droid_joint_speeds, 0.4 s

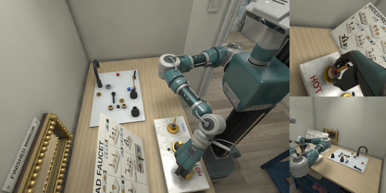R joints 92 -8 -93 100 54 -77 80, 394 288 82, 1 2 -100, 83 56 2, 26, tips 10 26 124, 25 68 125, 6 65 124, -10 43 56, -22 42 51. Torso joints 584. Base. Camera 566 456 717, -7 -67 -74, -99 12 -2

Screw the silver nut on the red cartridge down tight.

[-0.13, -0.49, 0.12, -0.51, 0.04, -1.07, 1.17, 0.96, 0.009, 0.002, -0.002, 0.000, 0.000, 0.000, 0.002, 0.010, 0.005, 0.000, 0.000, 0.000, 0.000, 0.000, 0.000, -0.006, 0.000, -0.001, -0.003]
